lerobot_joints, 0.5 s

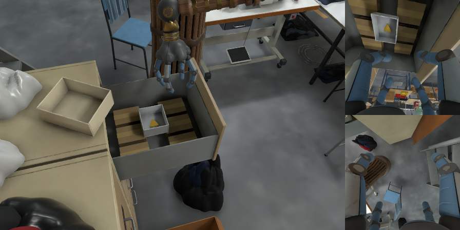R joints -32 116 72 111 64 98 -158, 535 -455 1662, 7 4 -100, -28 -96 -6, 195, tips 0 -110 179, 109 0 179, 0 109 179, -109 0 179. L joints 67 93 -104 125 64 -83 72, 609 390 1319, 24 27 -93, -95 -12 -28, 99, tips 0 65 179, 54 0 179, 0 -54 179, -54 0 179. Torso joints 694. Camera 1273 740 2091, -53 -29 -80, -50 87 2
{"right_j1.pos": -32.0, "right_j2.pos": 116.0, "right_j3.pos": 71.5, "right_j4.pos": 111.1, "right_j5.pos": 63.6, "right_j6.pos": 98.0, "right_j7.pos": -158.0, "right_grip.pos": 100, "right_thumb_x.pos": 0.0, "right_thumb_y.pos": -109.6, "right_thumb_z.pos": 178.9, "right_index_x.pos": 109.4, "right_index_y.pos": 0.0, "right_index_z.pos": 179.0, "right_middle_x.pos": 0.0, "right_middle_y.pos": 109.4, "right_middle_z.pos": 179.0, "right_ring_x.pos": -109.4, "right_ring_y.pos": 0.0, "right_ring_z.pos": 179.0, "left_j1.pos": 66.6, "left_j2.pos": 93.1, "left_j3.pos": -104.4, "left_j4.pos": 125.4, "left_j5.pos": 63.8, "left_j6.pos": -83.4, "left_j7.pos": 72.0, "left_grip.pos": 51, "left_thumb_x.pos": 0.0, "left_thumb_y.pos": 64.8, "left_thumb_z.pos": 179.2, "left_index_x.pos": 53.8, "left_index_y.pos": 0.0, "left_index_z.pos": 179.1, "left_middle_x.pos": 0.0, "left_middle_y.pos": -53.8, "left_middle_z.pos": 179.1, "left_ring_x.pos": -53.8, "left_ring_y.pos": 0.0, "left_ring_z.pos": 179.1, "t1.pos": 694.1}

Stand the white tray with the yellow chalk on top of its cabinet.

{"right_j1.pos": -32.1, "right_j2.pos": 116.1, "right_j3.pos": 71.5, "right_j4.pos": 111.1, "right_j5.pos": 63.5, "right_j6.pos": 98.0, "right_j7.pos": -157.9, "right_grip.pos": 100, "right_thumb_x.pos": 0.0, "right_thumb_y.pos": -109.6, "right_thumb_z.pos": 178.9, "right_index_x.pos": 109.4, "right_index_y.pos": 0.0, "right_index_z.pos": 179.0, "right_middle_x.pos": 0.0, "right_middle_y.pos": 109.4, "right_middle_z.pos": 179.0, "right_ring_x.pos": -109.4, "right_ring_y.pos": 0.0, "right_ring_z.pos": 179.0, "left_j1.pos": 58.9, "left_j2.pos": 86.3, "left_j3.pos": -116.1, "left_j4.pos": 119.6, "left_j5.pos": 48.0, "left_j6.pos": -80.1, "left_j7.pos": 71.6, "left_grip.pos": 31, "left_thumb_x.pos": 0.0, "left_thumb_y.pos": 39.9, "left_thumb_z.pos": 179.3, "left_index_x.pos": 38.6, "left_index_y.pos": 0.0, "left_index_z.pos": 179.3, "left_middle_x.pos": 0.0, "left_middle_y.pos": -38.6, "left_middle_z.pos": 179.2, "left_ring_x.pos": -38.6, "left_ring_y.pos": 0.0, "left_ring_z.pos": 179.2, "t1.pos": 693.5}
